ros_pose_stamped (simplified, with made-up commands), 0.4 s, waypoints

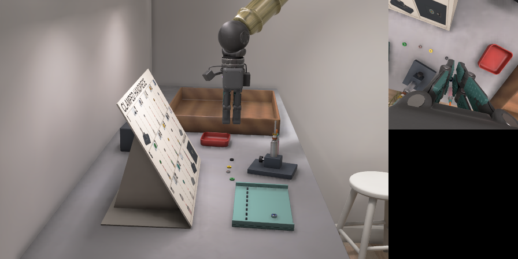R 671 -448 123, -1 0 -100, -24 -97 0, 8. Camera 1080 918 497, -21 -94 -28, -98 21 2
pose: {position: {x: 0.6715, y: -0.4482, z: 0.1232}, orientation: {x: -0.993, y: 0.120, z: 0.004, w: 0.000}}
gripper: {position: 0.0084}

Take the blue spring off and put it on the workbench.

pose: {position: {x: 0.6780, y: -0.4650, z: 0.0432}, orientation: {x: -0.992, y: 0.126, z: 0.002, w: -0.001}}
gripper: {position: 0.0071}
